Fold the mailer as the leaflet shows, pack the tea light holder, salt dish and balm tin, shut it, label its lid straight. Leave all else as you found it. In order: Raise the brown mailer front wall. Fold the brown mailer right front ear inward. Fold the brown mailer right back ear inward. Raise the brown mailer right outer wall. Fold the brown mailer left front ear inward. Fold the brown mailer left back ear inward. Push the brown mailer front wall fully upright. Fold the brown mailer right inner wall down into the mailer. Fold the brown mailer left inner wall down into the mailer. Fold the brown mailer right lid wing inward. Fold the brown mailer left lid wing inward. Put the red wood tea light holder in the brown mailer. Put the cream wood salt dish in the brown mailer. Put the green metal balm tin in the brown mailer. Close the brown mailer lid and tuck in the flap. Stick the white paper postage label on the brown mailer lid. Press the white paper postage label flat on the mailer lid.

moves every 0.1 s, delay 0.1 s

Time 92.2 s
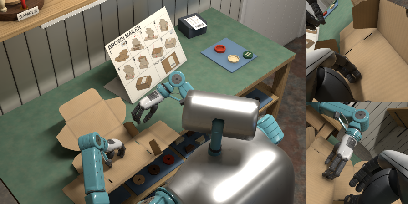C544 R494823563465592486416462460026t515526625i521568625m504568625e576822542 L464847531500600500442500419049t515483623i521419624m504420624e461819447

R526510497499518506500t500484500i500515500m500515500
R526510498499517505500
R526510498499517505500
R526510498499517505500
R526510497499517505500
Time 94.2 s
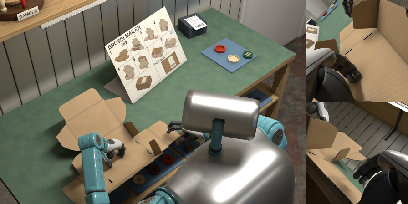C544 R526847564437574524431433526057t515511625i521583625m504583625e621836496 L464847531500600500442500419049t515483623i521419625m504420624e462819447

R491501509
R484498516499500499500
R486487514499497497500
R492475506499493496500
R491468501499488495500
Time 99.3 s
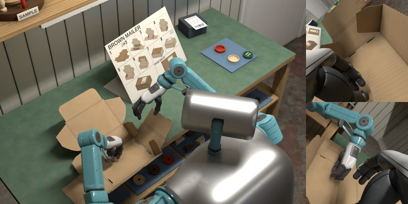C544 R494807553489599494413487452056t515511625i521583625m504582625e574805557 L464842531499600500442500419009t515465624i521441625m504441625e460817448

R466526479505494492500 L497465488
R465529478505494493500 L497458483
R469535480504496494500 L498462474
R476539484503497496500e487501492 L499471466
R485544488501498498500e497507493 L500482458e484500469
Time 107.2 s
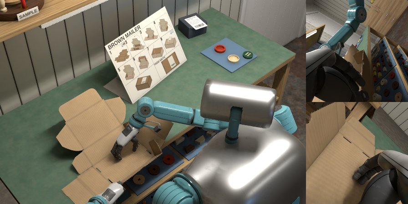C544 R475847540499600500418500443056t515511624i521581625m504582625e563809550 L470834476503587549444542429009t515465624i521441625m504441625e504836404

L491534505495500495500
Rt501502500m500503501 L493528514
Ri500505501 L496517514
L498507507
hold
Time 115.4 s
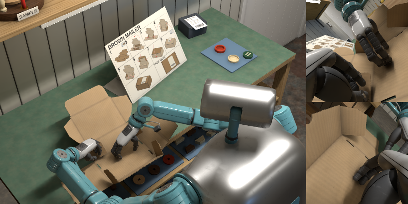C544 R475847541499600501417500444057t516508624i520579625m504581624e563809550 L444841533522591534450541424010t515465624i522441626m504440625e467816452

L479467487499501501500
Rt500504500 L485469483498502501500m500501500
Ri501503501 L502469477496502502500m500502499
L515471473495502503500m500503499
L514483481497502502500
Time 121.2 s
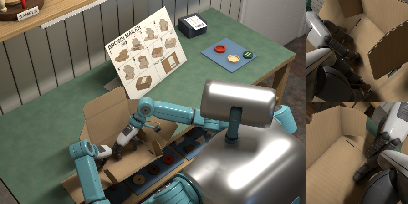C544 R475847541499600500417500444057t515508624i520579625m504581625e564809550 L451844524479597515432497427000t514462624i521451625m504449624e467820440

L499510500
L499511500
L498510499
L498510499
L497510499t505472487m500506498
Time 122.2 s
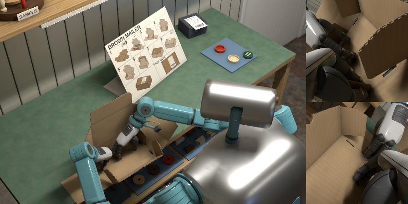C544 R476846541501600500417501444053t515512624i520580625m504581625e564808550 L451847523480597515432497427000t515462624i521451625m504449624e468821439

R502462500500503501500t502529495i500484498m500489499 L498512499t504472487m501508496
R504462501500506501500t502528493i500482497m500488498 L498512499
R503469501500508501500t499493502i501501501m500499501
R501486501500505500500i501507502m500502501 L498513499
hold
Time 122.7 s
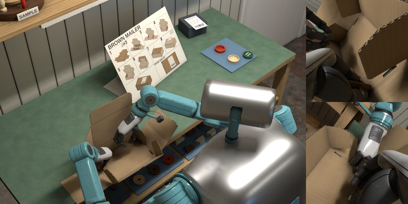C544 R478830541498600501413499452027t516529623i521569625m504571625e565806554 L451847523480597516432497427000t515462624i520451625m504449624e468821439

Rm500501501
R499501501
R500494501500504500500
R501485501500509499500t500499500
R504477501499514499500
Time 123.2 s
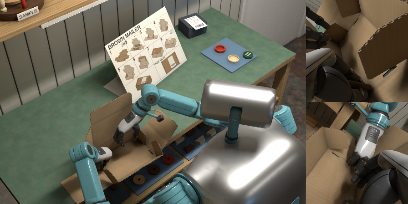C544 R478827541499600501410500457035t515522624i521572625m504572625e565805554 L451847523480597516432497427000t515462624i520451625m504449624e468821439

R506473501499516499500
R507472501500518500500
R506472500500518500500e501488510
R505472500499518499500e500482513
R504472501499518499500e498476514
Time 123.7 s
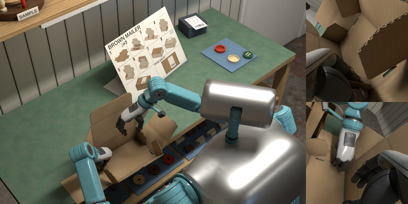C544 R482811541500600500401500488036t515521624i521572625m504572625e566800559 L451847523480597516432497427000t515462624i520451625m504449624e468821439

R502471501499518499500e497472514
R500471501500518500500e496467513
R498472502500518500500e495464511
R496472502500518500500e494461509
R494472503499518499500e492459505
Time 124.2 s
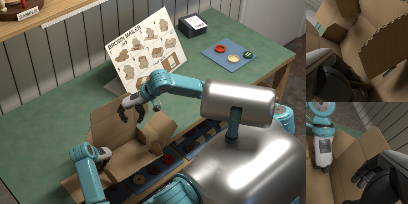C544 R483795541500600500402500521036t515521624i521572625m504572625e563782565 L451847523480597516432497427000t515462624i520451625m504449624e468821439

R492472503499518499500e492458502
R491472503500518500500e492457499
R491472503500518500500e493457496
R490474506500518500500e492459492
R487476509500517500500e492464489
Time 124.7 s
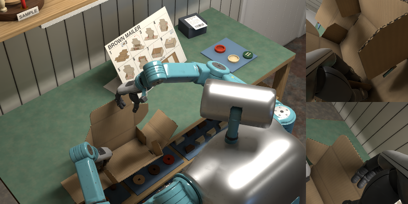C544 R479780543500600500415500552036t515521624i521572625m504572625e559760564 L451847523480597516432497427000t515462624i520451625m504449624e468821439

R481483518500514500500e490475487
R474490528500510500500e488485485
R477503526500506500500
R485514517
R492524509
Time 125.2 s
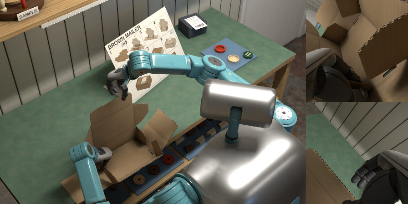C544 R469777552501600500424501565036t515521624i521572625m504572625e554753557 L451847523480597516432497427000t515462624i520451625m504449624e468820439

R496528504
R499522501
hold
R498503501
hold
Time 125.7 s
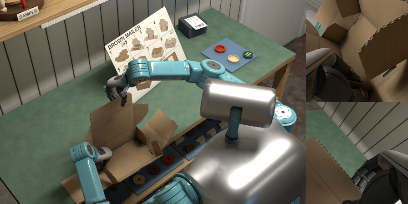C544 R469785553500600500424500565036t515521624i521572625m504572625e554758559 L451847523480597516432497427000t515462624i520451625m504449624e468820439

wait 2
Rt500504500i500497500m500496500
Rt500505500i500496500m500495500
Ri500496500m500495500
R499501501t500504500i500496500m500495500
Rt500504500i500496500m500495500
Rt500504500i500496500m500494500
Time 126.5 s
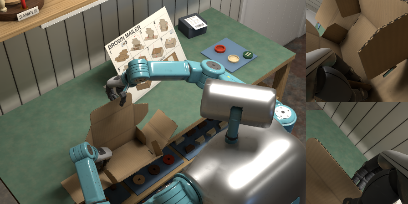C544 R469785553500600500424500565024t515527624i521567625m504566626e554758559 L451847523480597516432497427000t515462624i520451625m504449624e468820439

Rt500504500i500496500m500494500
Rt500504500i500496500m500494500
Rt500504500i500496500m500494500
Rt500504500i500496500m500494500
Rt500504500i500496500m500494499
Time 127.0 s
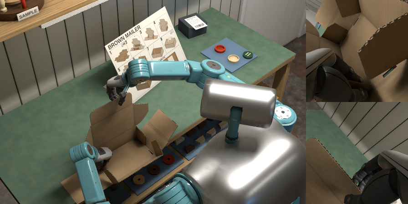C544 R469785553500600500424500565010t515533624i521560625m504556626e554758559 L451847523480597516432497427000t515462624i520451625m504449624e468820439

Rt500504500i500495500m500495499
Rt500504500i500495500m500497500
Rt500504500i500495500
Rt500499500i500495500m500501500
Rt500508497i499495498m500497498
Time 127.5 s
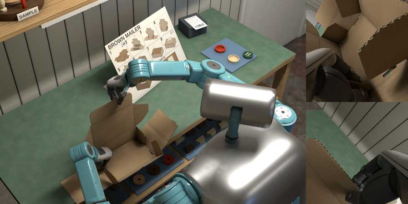C544 R469785553500600500424500565001t516537625i521554626m504551626e554758559 L451847523480597516432497427000t515462624i520451625m504449624e468820439

Rt502519492i499489494m501493496
Rt503529486i498484491m501490495
Rt503528487
hold
hold
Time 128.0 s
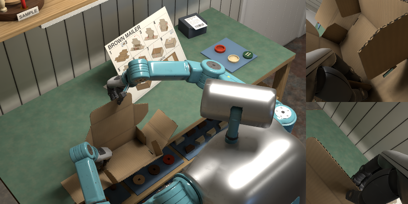C544 R469785553500600500424500565000t517539624i524552625m505549624e554758559 L451847523480597516432497427000t515462624i520451625m504449624e468820439

hold
hold
hold
R497501500
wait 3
R500502499505500506500
R502503497510500512500
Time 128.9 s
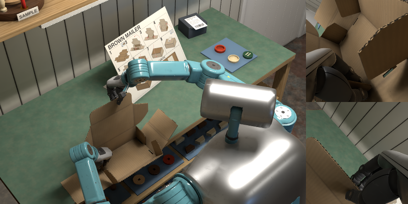C544 R469785553497600503425496565000t517539624i524552625m505549624e555759560 L451847523480597516432498427000t515462624i520451625m504449624e468820439

R503504496512500514500 L498514499
R502504497512500514500
R500505498512500514500e510507509
R499508501512500514500e509507508
R495513505512500513500i495483491
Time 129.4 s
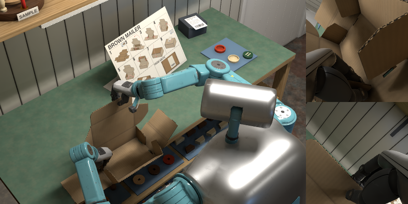C544 R470785553469591527432459560000t517540623i524553625m505551625e561763566 L451847523480597516432497427000t514462624i520451625m504449624e468821439

R491519509511500512500
R488527512508499509500t502524489i495481491m500489494
R487534514506499506500t502524488i496481491m500489494
R487541514505500504500
R488544513505500504500
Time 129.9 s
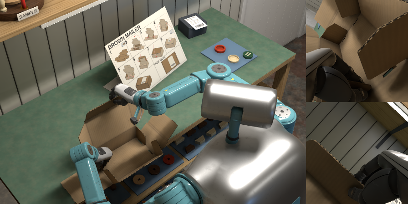C544 R465793558455581538440441554000t515544622i520556625m504555626e563771567 L451847523479597516432497427000t514462624i520451625m504449624e468821439

R490540511506500506500e501523498
R492534509506500507500e501520497
R496521504t504526487i501482492m501487494
R500505498498499498500
R504490493494499493500
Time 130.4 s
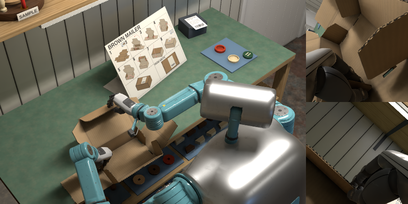C544 R462802562448573545445432548000t515541623i521555625m503555626e563778566 L451847523480597516432498427000t515462624i520451625m504449624e468821439

R505481490491500490500
R506477489489500488500
R506478490489500488500e497476500
R503487493493500492500
R500497498497500496500
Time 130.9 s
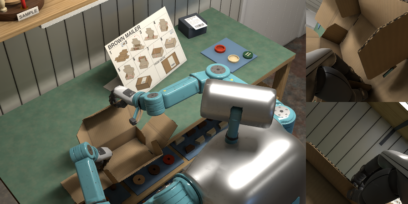C544 R466791557461586534436449557000t516541623i522554625m504553626e562768567 L451847523480597516432498427000t515462624i520451625m504449624e468821439

R498502500
hold
Rt503525488i498484493m501490495
R498503501t501513495i499492497m501495498
Rt499500500i499500500m501500500
Rt500499500i499501500m500501500
Rt500499500i500502500m499502500
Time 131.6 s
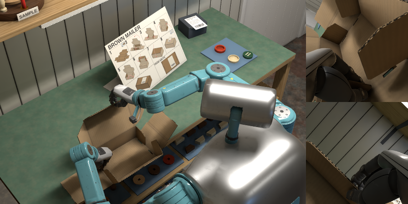C544 R466791556462586533435450557000t516539624i522555625m504554626e562768567 L451847523480597516432497427000t515462624i520451625m504449624e468821439

Rt500499500i500502500m499502500
Rt500497500i500503500m500503500
Rt500490500i500509500m500511499
Rt500490500i500509500m501511499
Ri499506500
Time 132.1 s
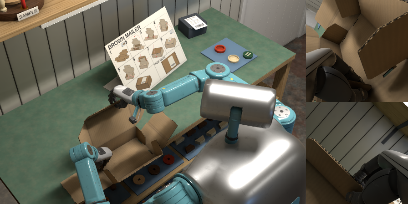C544 R466792556462587533435450557014t516533624i522562625m503562626e562768567 L451847523480597516432498427000t515462624i520451625m504449624e468821439

Rt500496501
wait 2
Rm500499500
hold
R502496497
R506487491
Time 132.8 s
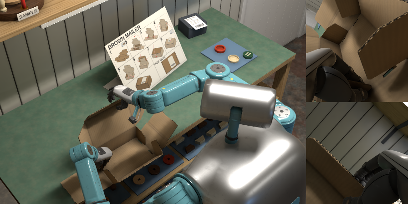C544 R466792556462587533435450557024t515527625i521566625m504566625e562768567 L451847523480597516432498427000t515462624i520451625m504449624e468821439

R510480485
R513476481499499499500
R510481485
R504492494500500499500
hold
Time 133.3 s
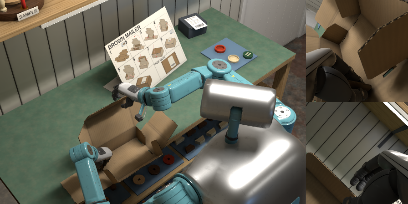C544 R472781549462587532434450557024t515527625i521566625m504566625e562763567 L451847523480597516432498427000t515462624i520451625m504449624e468821439

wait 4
R498502502
hold
hold
hold
R498501501e498509499
Re495529496
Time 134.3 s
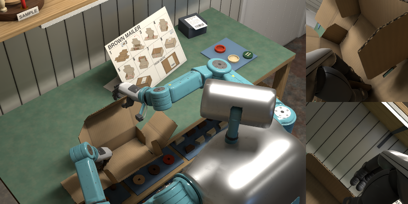C544 R472781549463587532434451557024t515527625i521566625m504566625e562764566 L451847523480597516432498427000t515462624i520451625m504449624e468821439

Re493543491
Re492547486
Re491546481
Re490545476
Re490542472
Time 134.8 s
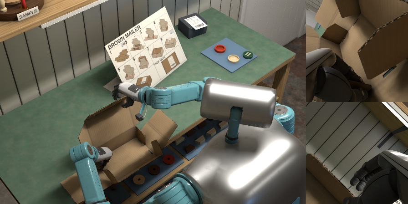C544 R472781549463587532434451557024t515527625i521566625m504566625e558787558 L451847523480597516432498427000t515462624i520451625m504449624e468821439

R498501500e489538468
Re489535464
Re489531460
Re490527457
Re490522454
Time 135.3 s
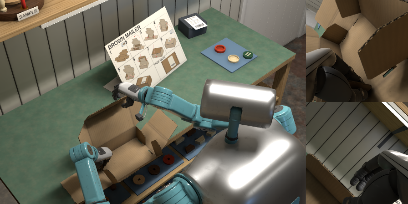C544 R472781549463587532434451557024t515527625i521566625m504566625e552805538 L451847523480597516432498427000t515462624i520451625m504449624e468821439

R499502501e493514466
Re498506485
R498501502
hold
hold
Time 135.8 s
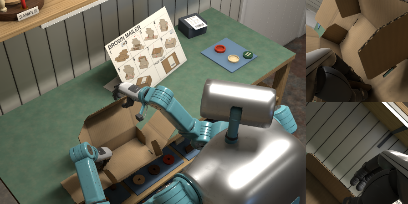C544 R472781549463587532434451557024t515527625i521566625m504566625e551808529 L451847523480597516432497427000t515462624i520451625m504449624e468821439

R511506493499493498500t500504500i500497500m500497500e509506512
R524511486497486496500t500506500i500495500m500495500e519510523
R530514484496483494500i500495500m500495500e524510528
R529515483496483494500m500498500e524507528
R528518482497483494500t500508498i500495499m500498499e526507528
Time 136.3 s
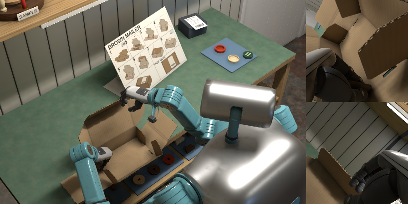C544 R484786542463590521420457543013t516533625i521561625m504561625e559812540 L451847523480597516432498427000t515462624i520451625m504449624e468821439

R526520483497482494500t500502500i500498500m500498500e528506527
R523523483497482495500t500506498i500496499m500498499e531505527
R521526484498482496500t500498500i500500501m500499500e535505526
R520528484499482496500i500501500e538504525
R518529484499482496500m500500501e537505518
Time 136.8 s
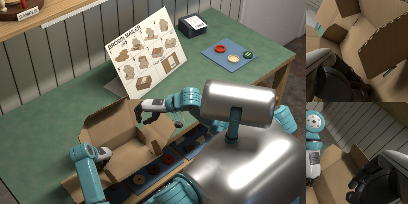C544 R496797533465593509409464519007t516537623i521558625m504559625e576815554 L451847523480597516432498427000t515462624i520451625m504449624e468821439

R517531484499481496500t500499501
R517531484499481497500
R517531485499482497500
R517530485499482497500
R516530485499482496500
